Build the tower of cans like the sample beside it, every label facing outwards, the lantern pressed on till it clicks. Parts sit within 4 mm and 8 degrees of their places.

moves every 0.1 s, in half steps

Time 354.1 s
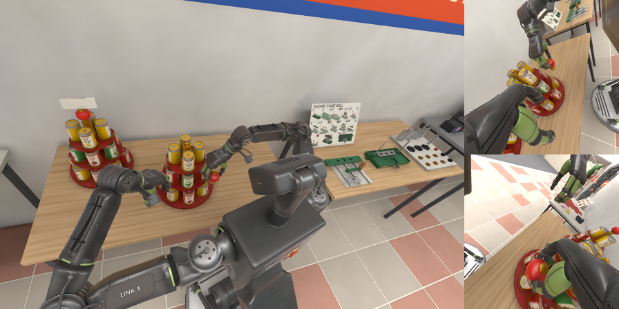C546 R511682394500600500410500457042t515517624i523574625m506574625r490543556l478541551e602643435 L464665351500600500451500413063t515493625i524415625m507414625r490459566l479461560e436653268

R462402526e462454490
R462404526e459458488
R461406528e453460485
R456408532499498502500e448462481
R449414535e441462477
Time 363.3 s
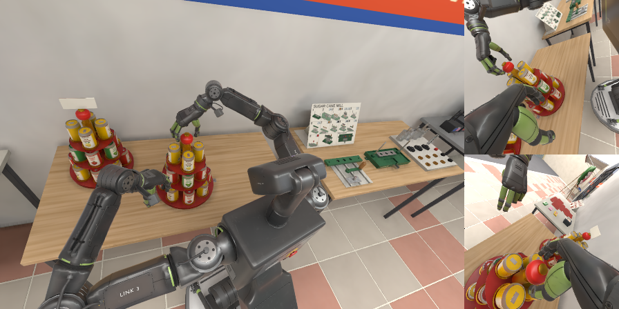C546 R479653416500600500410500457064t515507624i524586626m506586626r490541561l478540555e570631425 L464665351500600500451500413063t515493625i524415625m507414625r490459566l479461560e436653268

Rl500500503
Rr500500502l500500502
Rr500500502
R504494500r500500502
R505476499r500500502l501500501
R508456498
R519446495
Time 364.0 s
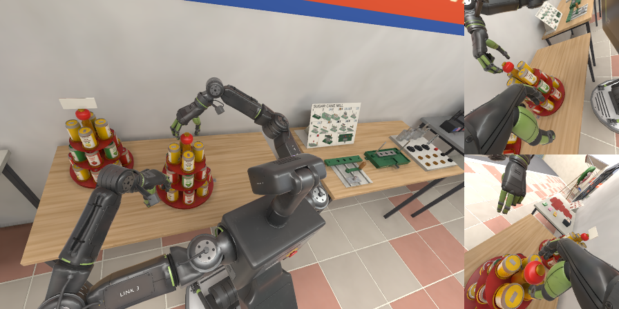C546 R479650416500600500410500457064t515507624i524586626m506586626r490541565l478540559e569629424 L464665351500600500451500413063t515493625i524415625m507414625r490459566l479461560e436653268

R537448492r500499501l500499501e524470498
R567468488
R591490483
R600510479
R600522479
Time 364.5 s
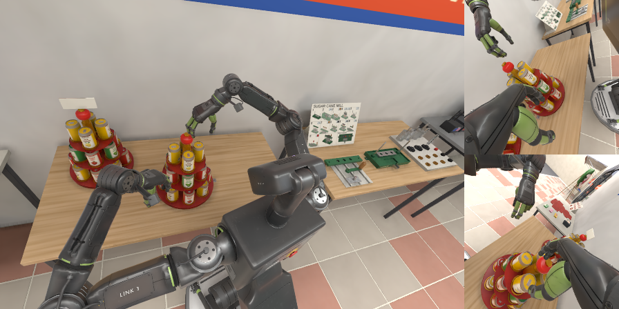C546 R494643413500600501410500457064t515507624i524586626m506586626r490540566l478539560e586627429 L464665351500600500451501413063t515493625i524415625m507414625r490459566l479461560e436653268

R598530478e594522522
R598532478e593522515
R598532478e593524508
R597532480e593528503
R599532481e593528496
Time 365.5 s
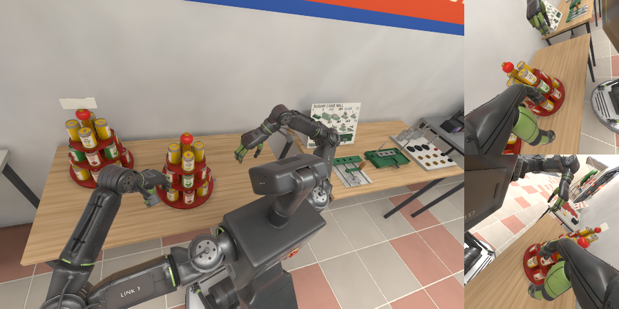C546 R546661402499600500410500457064t515507624i524586626m506586626r490540566l478539560e635642428 L464665351500600500451500413063t515493625i524415625m507414625r490459566l479461560e436653268

R521520496
R510514499
hold
R502502501
hold
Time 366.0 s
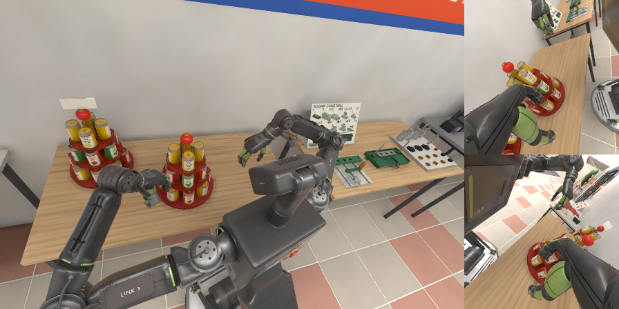C546 R549665402500600500410500457064t515507624i524586626m506586626r490540566l478539560e639644427 L464665351500600500451500413063t515493625i524415625m507414625r490459566l479461560e436653268

hold
hold
hold
hold
hold
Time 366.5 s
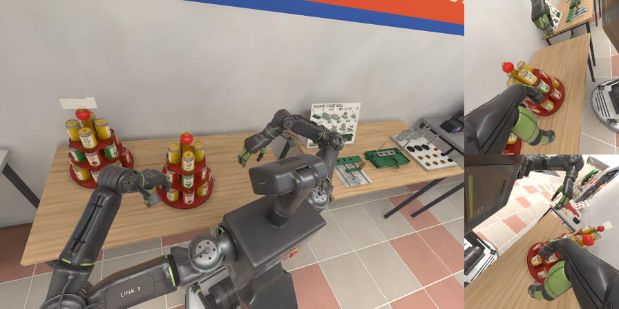C546 R549665402500600500410500457064t515507624i524586626m506586626r490540566l478539560e639644427 L464665351500600500451500413063t515493625i524415625m507414625r490459566l479461560e436653268

hold
hold
hold
hold
hold
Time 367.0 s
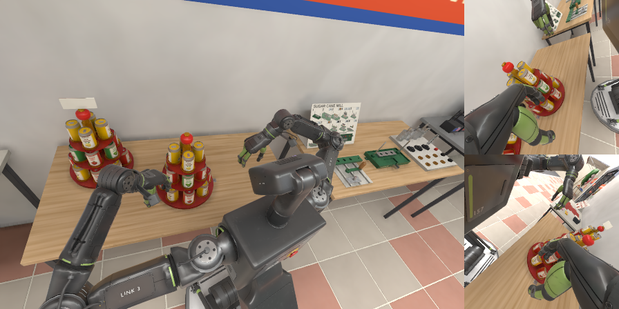C546 R549665402500600500410500457064t515507624i524586626m506586626r490540566l478539560e639644427 L464665351500600500451500413063t515493625i524415625m507414625r490459566l479461560e436653268

done
